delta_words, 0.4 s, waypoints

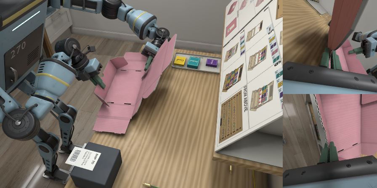R -187 629 722, 47 88 -2, 86 -46 -21, 3. L 11 613 812, -33 22 -92, -86 -48 20, 7. Base. Camera 682, -2 69 73, 100 3 0

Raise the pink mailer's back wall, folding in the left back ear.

R right 4 down 15 away 1 cw 3 tipleft 13 close 3 L left 5 down 16 near 12 tipnear 6 cw 5 tipright 8 close 7 B500500500
